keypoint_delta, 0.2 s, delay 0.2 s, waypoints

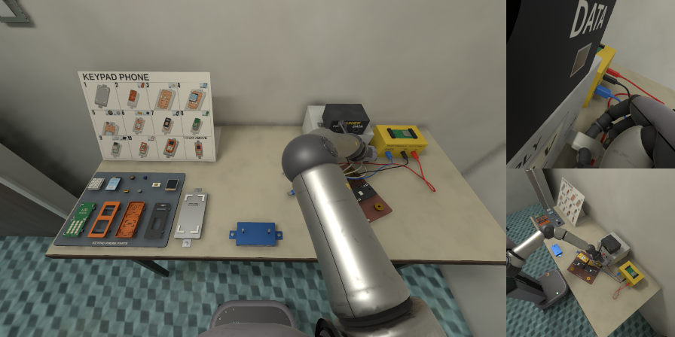R 380 555 486, 8 87 48, 100 -6 -6, 5, tips 13 26 90, 15 50 93, 5 37 53, -8 36 47. Base. Camera 587, 0 79 61, 100 0 0

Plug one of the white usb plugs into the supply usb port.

R497500508504499499494499500t507530477i508473473m500500500r500500500 B500500500
